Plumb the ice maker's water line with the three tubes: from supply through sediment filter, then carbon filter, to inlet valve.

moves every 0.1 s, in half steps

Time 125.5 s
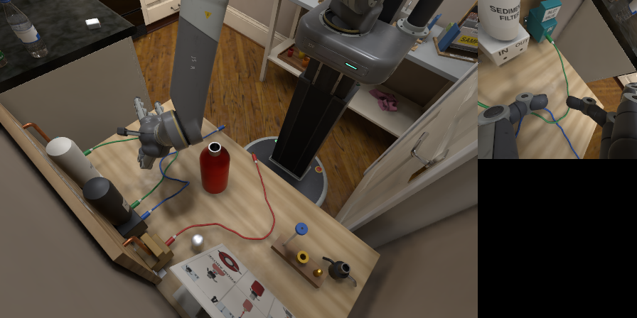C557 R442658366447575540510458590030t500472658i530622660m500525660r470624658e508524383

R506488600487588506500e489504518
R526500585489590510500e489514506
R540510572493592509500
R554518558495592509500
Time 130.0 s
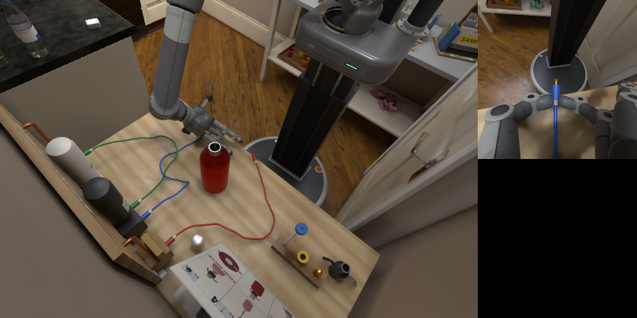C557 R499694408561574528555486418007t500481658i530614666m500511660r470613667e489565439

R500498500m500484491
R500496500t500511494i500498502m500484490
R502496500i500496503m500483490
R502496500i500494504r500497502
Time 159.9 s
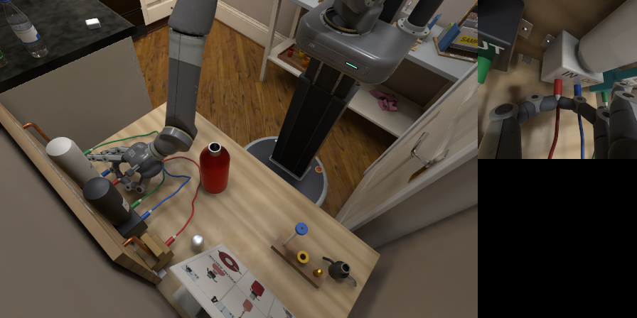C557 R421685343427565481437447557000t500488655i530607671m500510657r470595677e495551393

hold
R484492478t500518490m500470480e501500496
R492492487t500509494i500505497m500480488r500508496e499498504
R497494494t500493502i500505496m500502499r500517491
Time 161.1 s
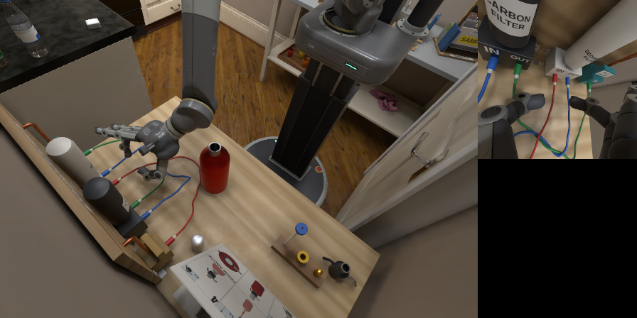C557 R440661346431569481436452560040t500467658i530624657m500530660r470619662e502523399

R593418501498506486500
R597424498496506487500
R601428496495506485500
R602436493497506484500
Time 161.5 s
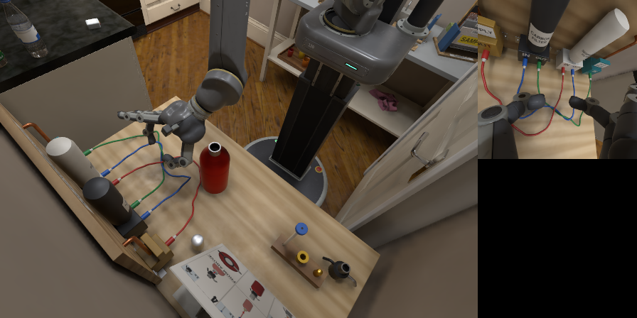C557 R461644346437575481434461564039t500468658i530624657m500530660r470619662e515502401

R608442488497506484500e574428494
R612450481498508486500e571438490
R611460476498508488500e572448484
R614470469500506488500e569460478
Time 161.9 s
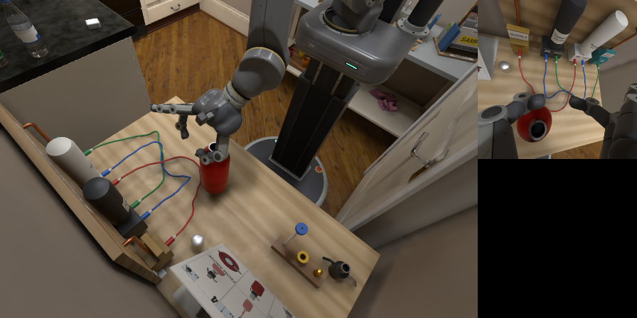C557 R485632343444581482434469569039t500468658i530625657m500530660r470619662e531488399

R616478465500506488500e561470476
R617486460500506490500e550480469
R614496457500504490500
R614506453500504490500
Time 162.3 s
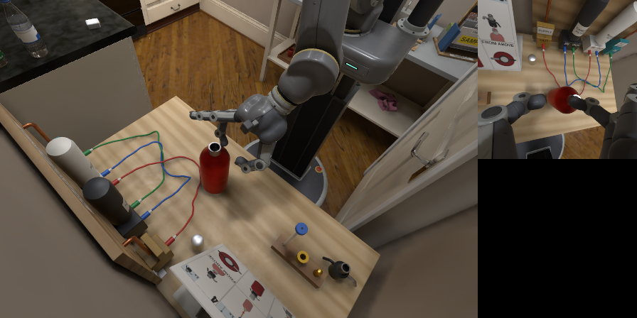C557 R511629335449585484435474571039t500468658i530625657m500530660r470619662e543483392

R611512449501502492500
R609518448501502494500e515520445
R607524446501502494500e510530440
R602530445503500493500e513536433
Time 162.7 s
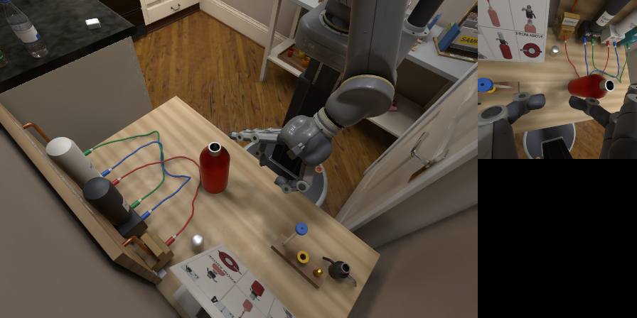C557 R535633323453587486435477573039t500468658i530625657m500530660r470619662e547488380

R602534443501498494500e517540428
R600540441501498494500
R596544442501498494500
R593548440501496494500
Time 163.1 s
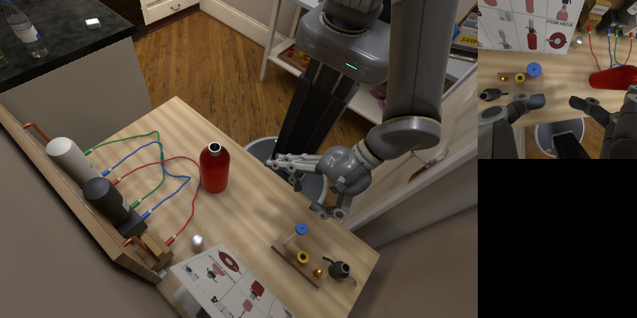C557 R555640312456589487434479572039t500468658i530625657m500530660r470619662e552498363

R590550441501496494500e523562431
R588554441501496494500e525568433
R585558439499494494500e532572436
R583562438499494494500
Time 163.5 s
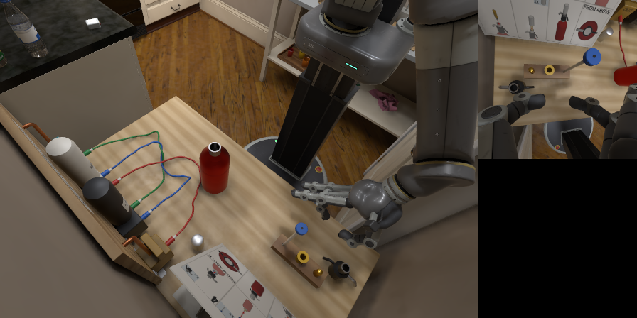C557 R577654297461591487431480569039t500468658i530625657m500530660r470619662e559513347

R579566440499494494500
R568568446499494496500
R555568452499494496500
R535558466
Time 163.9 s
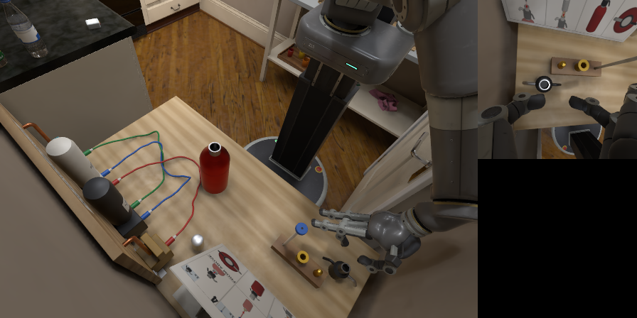C557 R592667286463592486428481567039t500468658i530625657m500530660r470619662e568531336

R517546479e507548483
R504524489498498498500e497526492
hold
hold
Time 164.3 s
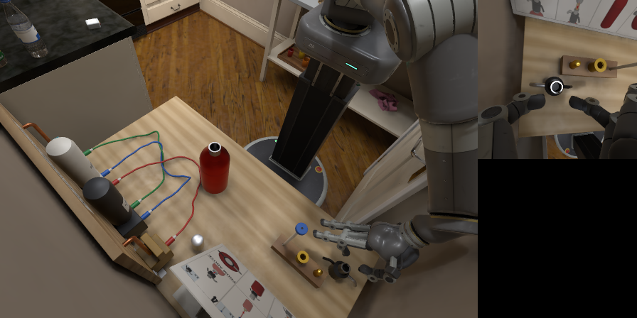C557 R595676282465592486427482566039t500468658i530625657m500530660r470619662e570537334

hold
R488506490
R476514480
R477526482
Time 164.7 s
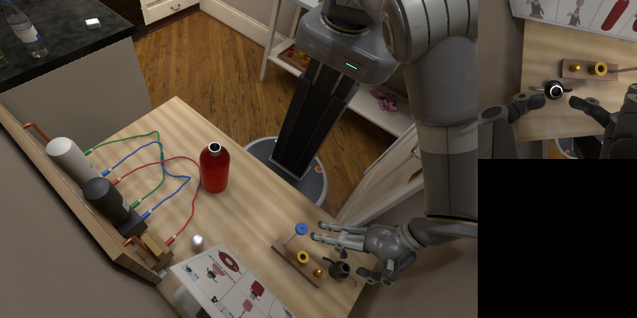C557 R593677279465592485427483566039t500468658i530625657m500530660r470619662e568539334

R484536486
R491534493
R498526498
R500514502
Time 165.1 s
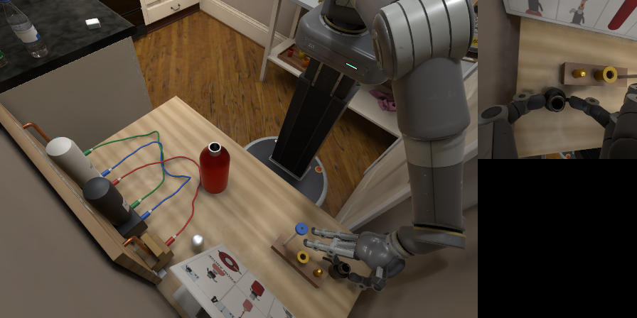C557 R591684278465592485427482566039t500468658i530625657m500530660r470619662e568545332

hold
hold
Rt500504500m500496500
Rt500505500m500495500
Rt500500499m500495500
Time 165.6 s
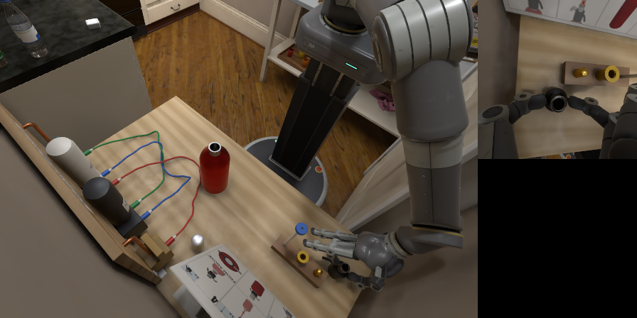C557 R591685278465592485427483566034t500470658i530625657m500527660r470619662e569545332

Rt500498500m500495500
Rm500495500
Rm500495500
Rt500501500m500499500
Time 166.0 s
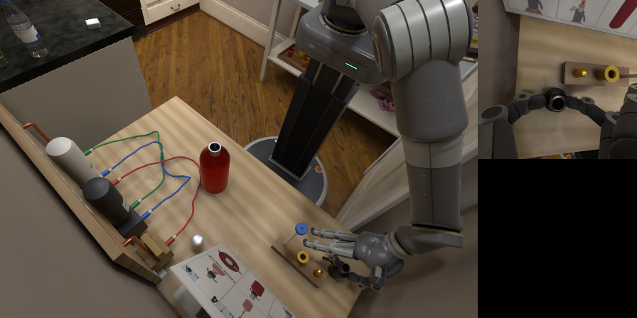C557 R591684278465592485427483566031t500468658i530625657m500522660r470619662e569545332

Rt500504498i500499501m500497498r500504497
Rt500506498i500494505m500495497r500499501
Rt500504499i500490508m500496498r500495504
Rt500504499m500495498r500492507
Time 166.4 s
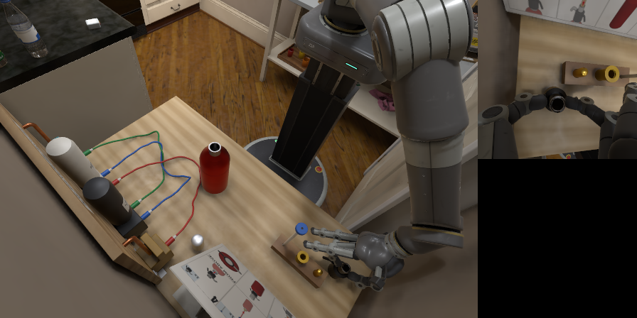C557 R591684278465592485427483566028t500471657i530619662m500522659r470619662e568545332

Ri500492506r500492506
Rt500504499i500492505r500494505
Ri500492505m500494498r500496503
Rt500505499i500492505m500493498r500498501
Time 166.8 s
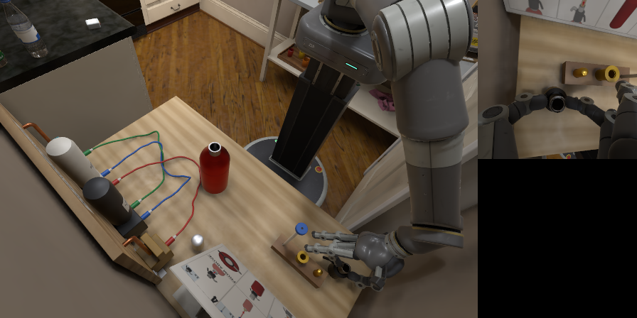C557 R591684278465593485427483566027t500471657i530609669m500521659r470610669e568545332

Rt500506498i500492505m500491497
Rt500507498i500492505m500490496r500499501
Ri500493504m500489495r500496502
hold
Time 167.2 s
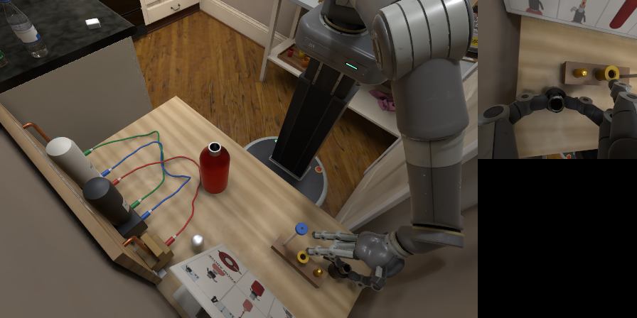C557 R591684278465593485427483566022t500473657i530600674m500519659r470608670e568545332

Rt500507498m500490496
Rr500496502
Ri500499500r500495503
hold
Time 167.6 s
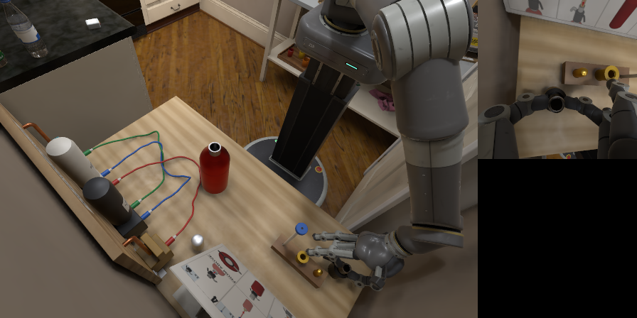C557 R591684278465593485427483566021t500474656i530598675m500519659r470602673e568545332

Ri500498500r500496502
R500500500i500497501m500489495r500498500
R500482500
R499464504r500498501
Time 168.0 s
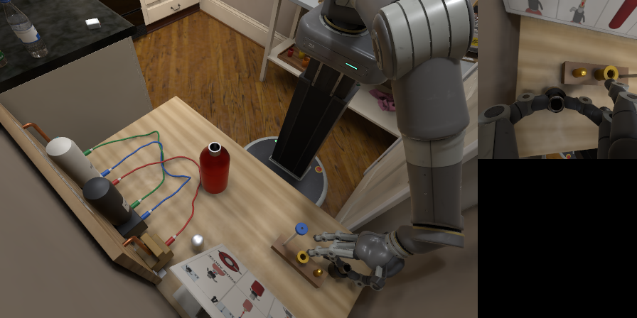C557 R591683278465592485427483566021t500474657i530595676m500519659r470598675e568544332

R491454518t500506498r500497501
R483456533
R478472548e473460519
R473488559
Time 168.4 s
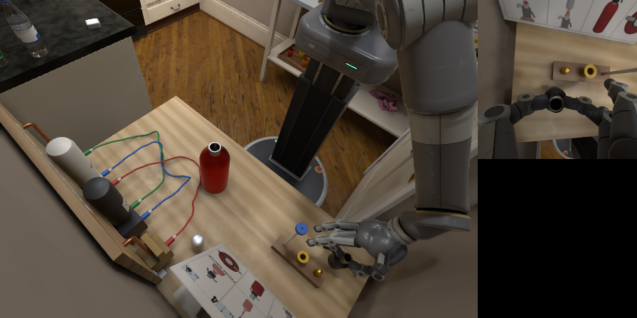C557 R588675283465592485427483566021t500474657i530594676m500519659r470595676e564534336

R470498562
R467498560
R470500562
R468500562
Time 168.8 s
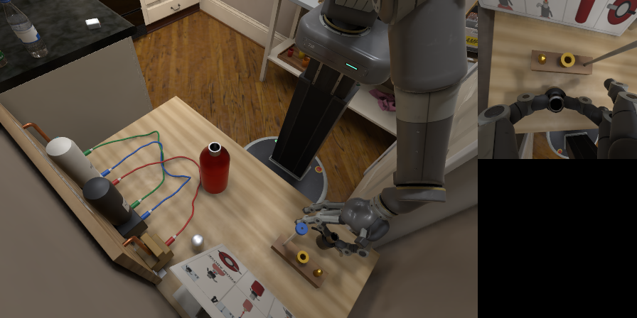C557 R581674298465592485427483566021t500474657i530594676m500518659r470595676e560527340

R468500562e474480516
R469500560e472486515
R467504560
R469510558
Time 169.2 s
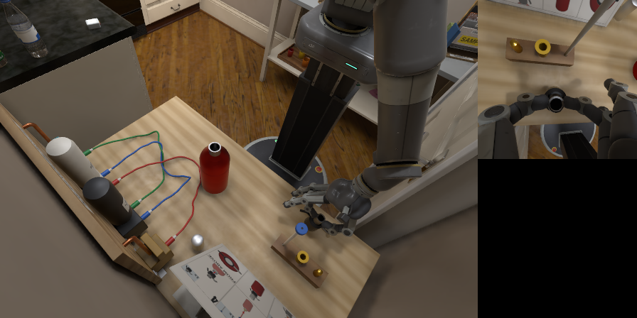C557 R574674310465592485427483566021t500474657i530594676m500518659r470595676e555524343

R477526544502500500500
R488538526
R494538513
R499530504
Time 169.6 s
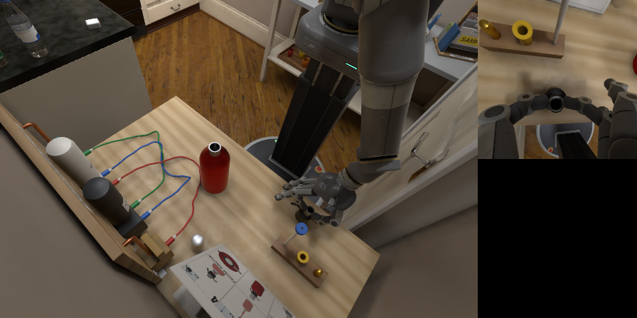C557 R570682319465593486427483566021t500474657i530594676m500518659r470595676e553528342

R500518500
R500508500
R500504500
R500504500
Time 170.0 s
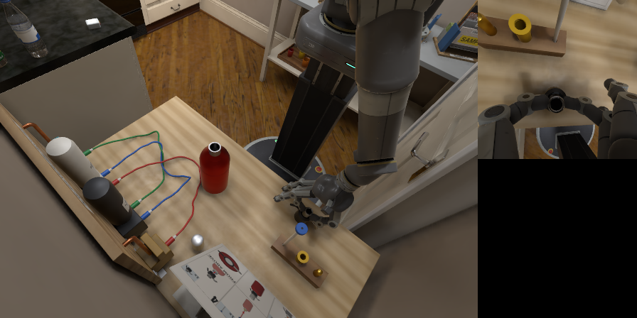C557 R570684319465593485427483566021t500474657i530594676m500519659r470595676e553531340

hold
hold
R500500500
hold
hold
hold
R500500500
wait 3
Rt500504499m500493497
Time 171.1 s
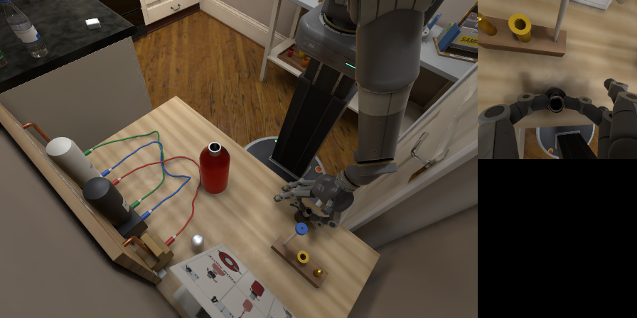C557 R570684319465593486427483566021t500474657i530594676m500519659r470595676e553531341

R500502500t500501499m500498499
R500504498t500499500m500501500
Rt500497500m500502500
Rt500496501m500502500
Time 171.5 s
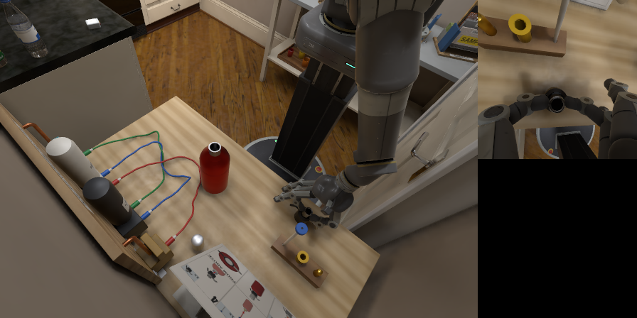C557 R570684318465593486427483566025t500473656i530594676m500521659r470595676e553531340

Rt500494501i500502499m500504500r500502499
Rt500491501i500515492m500510500r500514492
Rt500490502i500517491m500508500r500520489
Rt500491503i500516490r500518490
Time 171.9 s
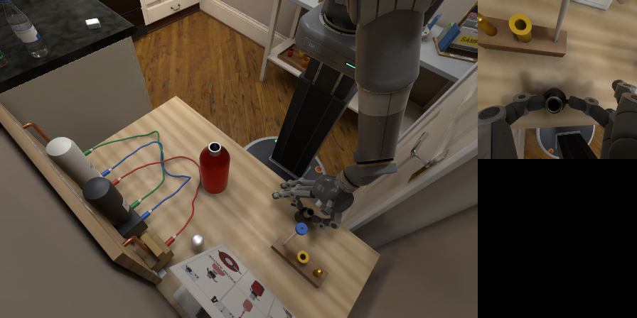C557 R570684318465593486427483566040t500466657i530608669m500529659r470610668e553531340

Rt500494503i500515489m500501501r500513491
Rt500502501i500513490r500511492
Rt500504500i500509493r500509493
Ri500505496
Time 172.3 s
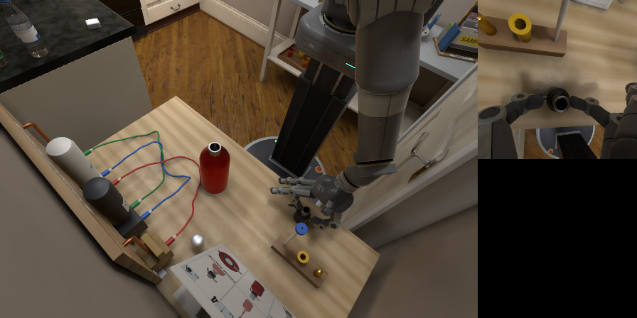C557 R570684318465593486427483566041t500466658i530622659m500530660r470624658e553531340

Ri500503498r500502498
hold
Rt500501500
R500498502r500503497
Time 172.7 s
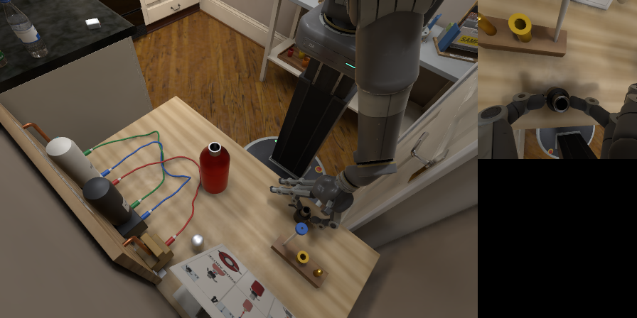C557 R570684318465593486427483566039t500467658i530625657m500530660r470622660e553531340

R500492500
R500482500
R500470500
R500456500
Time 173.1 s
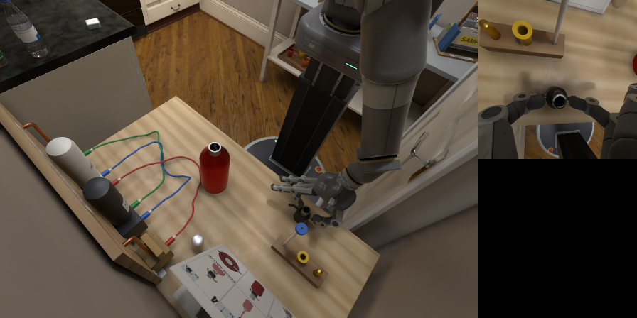C557 R570679318465593485427483566039t500467658i530625657m500530660r470622659e553527342

R500442502
R503430506e499438533
R505420507e501430542
R506414509e510424549
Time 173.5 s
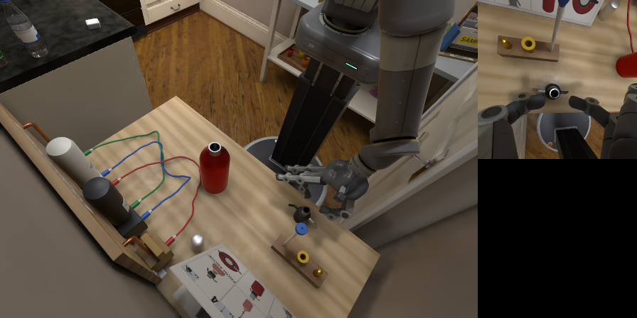C557 R571665319465593485426483566039t500467658i530625657m500530660r470622659e554513349

R510412513e515422554
R515412516e517424556
R515420518e517432556
R515430516e517442552
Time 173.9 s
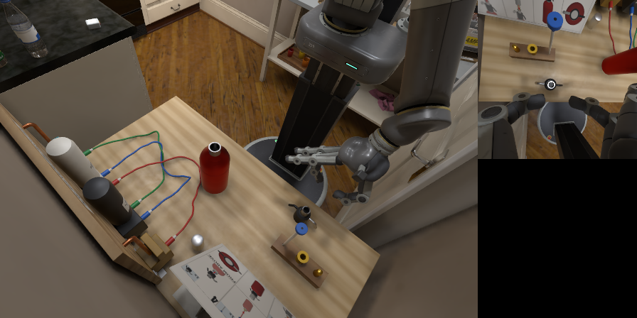C557 R574644323465593485426483566039t500467658i530625657m500530660r470622659e558496362

R512444512e513456544
R510458511
R505476507
R503486504
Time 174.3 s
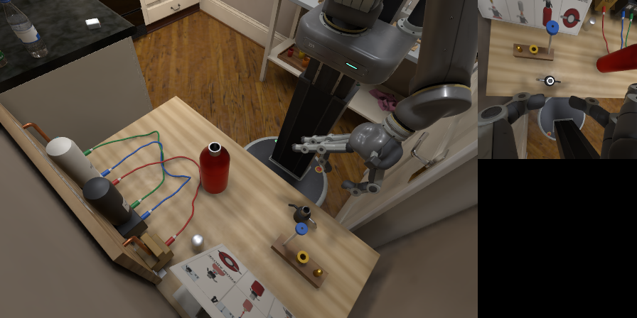C557 R576636325465593485426483566039t500467658i530625657m500530660r470622659e560489370

hold
hold
hold
hold
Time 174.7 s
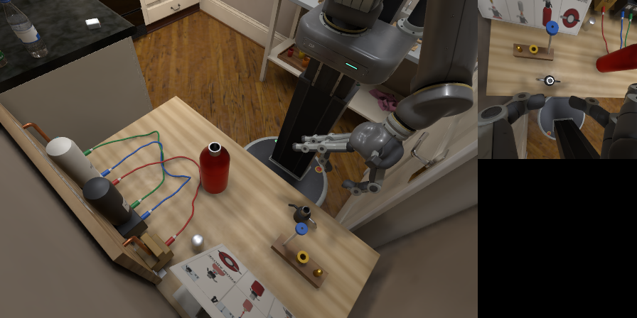C557 R576636325465593486427483566039t500467658i530625657m500530660r470622659e560488370

hold
hold
hold
hold
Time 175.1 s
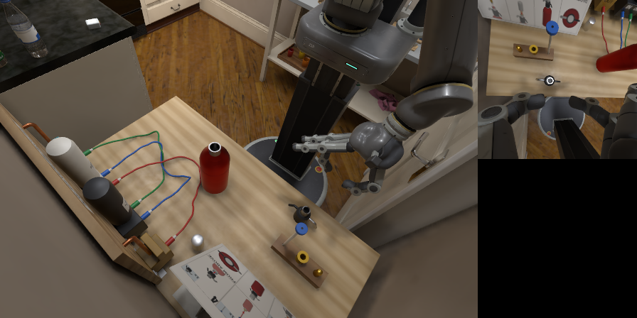C557 R576636325465593486427483566039t500467658i530625657m500530660r470622659e560488370

done
